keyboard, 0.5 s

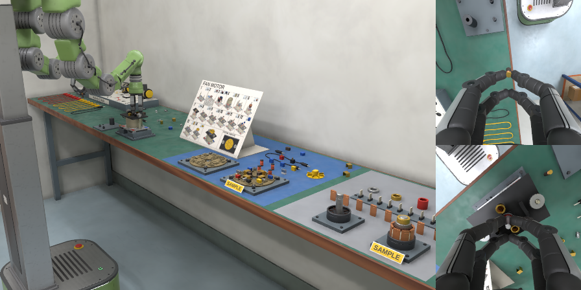R -404 522 2197, -2 100 0, -9 -1 100, 4, tips 19 -10 145, 18 10 143, -18 7 146, -18 -6 145. L -740 466 2429, 0 100 0, -86 0 -50, 4, tips 19 10 146, 18 -10 146, -18 -4 145, -18 6 145. Base. Camera 641, 0 30 95, 100 2 0

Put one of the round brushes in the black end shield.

R> r18 w2 x1 thumb 1 -3 -2 index 0 1 -1 middle 0 4 1 ring 0 -4 1 L> x4
